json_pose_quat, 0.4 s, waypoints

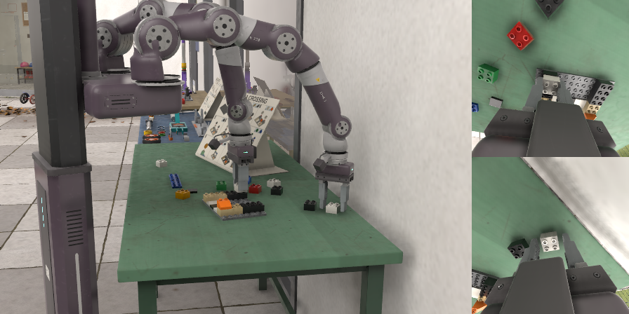R 517 -319 20, -1 0 -100, 55 -83 -1, 49. L 347 -96 50, 1 0 -100, -15 -99 0, 31. Base. Camera -423 -1460 480, 47 85 -22, 88 -48 0
{"right": {"position": [0.517, -0.319, 0.020], "rotation": [0.002, -0.957, -0.289, 0.002], "gripper": 0.049}, "left": {"position": [0.347, -0.096, 0.050], "rotation": [0.002, 0.997, -0.077, 0.004], "gripper": 0.031}, "base": [0.000, 0.000, 0.000]}

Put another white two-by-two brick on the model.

{"right": {"position": [0.518, -0.319, 0.020]}, "left": {"position": [0.347, -0.094, 0.052], "rotation": [0.002, 0.997, -0.078, 0.003], "gripper": 0.000}}
